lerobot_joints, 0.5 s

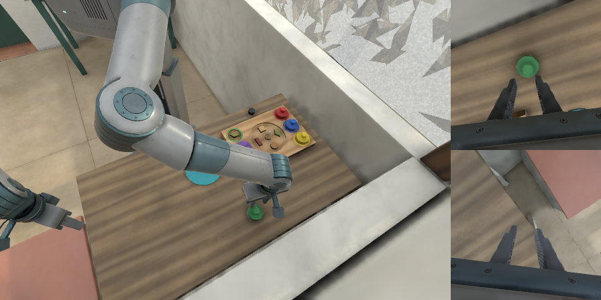R joints 75 0 -100 62 -99 75 -112, 657 74 99, 0 0 -100, -5 -100 0, 38. L joints 84 9 121 92 98 61 105, 442 627 77, -1 -1 -100, 51 -86 0, 39. Torso joints 893. Base. Camera 681 547 804, -49 -9 -87, -23 97 3
{"right_j1.pos": 75.5, "right_j2.pos": 0.0, "right_j3.pos": -99.6, "right_j4.pos": 62.3, "right_j5.pos": -99.0, "right_j6.pos": 74.8, "right_j7.pos": -112.4, "right_grip.pos": 30, "left_j1.pos": 84.3, "left_j2.pos": 9.5, "left_j3.pos": 120.9, "left_j4.pos": 92.4, "left_j5.pos": 97.8, "left_j6.pos": 60.7, "left_j7.pos": 105.4, "left_grip.pos": 31, "t1.pos": 893.1, "forward.pos": 0.0, "left.pos": 0.0, "turn_left.pos": 0.0}

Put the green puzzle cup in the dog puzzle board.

{"right_j1.pos": 75.5, "right_j2.pos": 0.0, "right_j3.pos": -99.6, "right_j4.pos": 62.3, "right_j5.pos": -99.0, "right_j6.pos": 74.8, "right_j7.pos": -112.4, "right_grip.pos": 30, "left_j1.pos": 82.9, "left_j2.pos": 9.6, "left_j3.pos": 120.9, "left_j4.pos": 87.7, "left_j5.pos": 96.9, "left_j6.pos": 60.1, "left_j7.pos": 107.9, "left_grip.pos": 31, "t1.pos": 893.1, "forward.pos": 0.0, "left.pos": 0.0, "turn_left.pos": 0.0}
